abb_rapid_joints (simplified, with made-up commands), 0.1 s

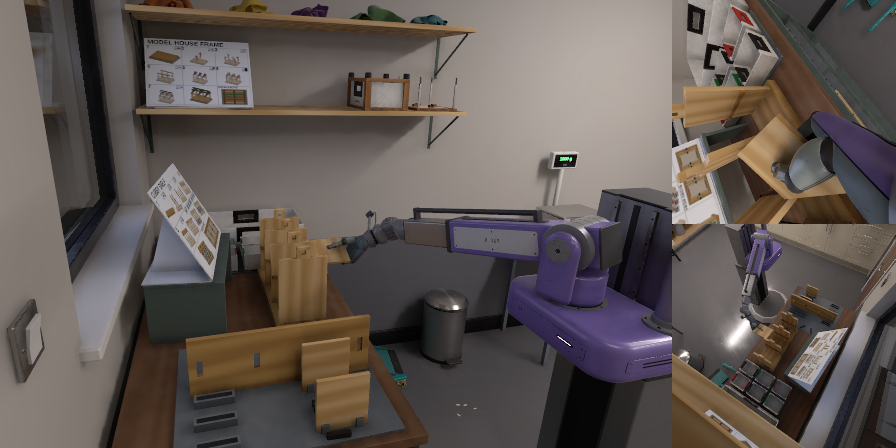R joints 71 77 168 62 -50 62, 463 -658 175, 100 2 2, 3 -50 -87, 5, tips 16 38 122, 21 59 122, 4 58 122, -13 56 119, -28 64 108. Torso joints 710. Base. Camera 863 775 757, -27 -91 -31, -96 27 3
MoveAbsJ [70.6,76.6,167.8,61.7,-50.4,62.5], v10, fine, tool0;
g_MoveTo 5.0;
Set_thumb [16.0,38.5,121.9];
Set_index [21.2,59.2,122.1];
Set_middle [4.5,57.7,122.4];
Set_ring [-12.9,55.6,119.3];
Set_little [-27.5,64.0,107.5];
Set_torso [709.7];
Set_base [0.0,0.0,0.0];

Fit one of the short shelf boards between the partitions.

MoveAbsJ [68.1,76.9,181.0,60.3,-49.5,67.1], v600, fine, tool0;
g_MoveTo 0.0;
Set_thumb [15.1,53.8,115.7];
Set_index [20.8,51.6,120.2];
Set_middle [4.7,52.0,119.9];
Set_ring [-12.6,53.2,118.4];
Set_base [0.0,0.1,0.0];
